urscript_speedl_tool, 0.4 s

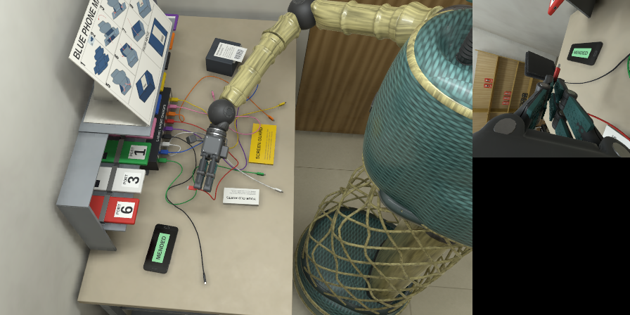R -100 1226 659, -24 37 -90, 5 93 37, 6. Base. Camera 1396, 0 85 52, 100 0 0

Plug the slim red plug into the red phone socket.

speedl(in_tool([0.053, -0.051, 0.172, 0.70, -0.14, 0.04]), a=5)
rq_move(255)
set_base([0.000, 0.000, 0.000])
